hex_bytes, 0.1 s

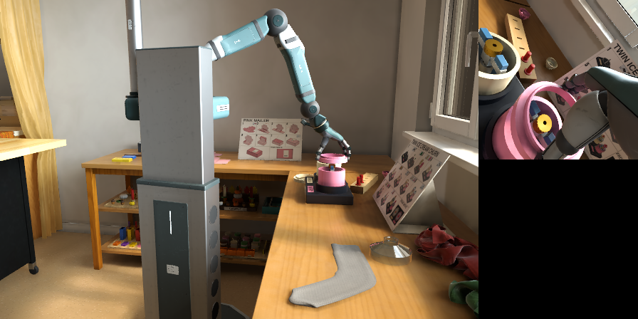R 390 291 1542, 0 100 0, 98 0 19, 96, tips 15 -20 119, 21 110 122, 4 109 124. Base. Camera 1224, 0 19 98, 100 1 0

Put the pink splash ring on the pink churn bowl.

80380386E7FB81480E000800800800800800800800800800800800800
